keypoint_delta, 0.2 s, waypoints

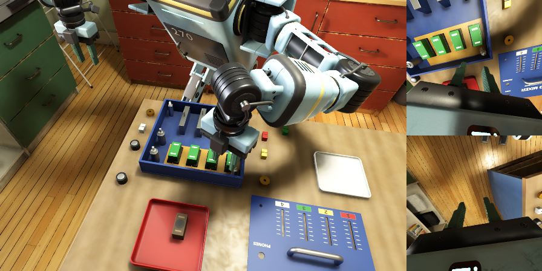R -371 472 731, 1 100 0, 96 -1 -27, 42. L 60 479 337, 0 100 1, 80 1 -60, 37. Base. Camera 1420, 2 76 65, 100 -2 0

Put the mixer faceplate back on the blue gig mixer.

R500499500500500499500500500 L527503473495501493507501507 B500500500
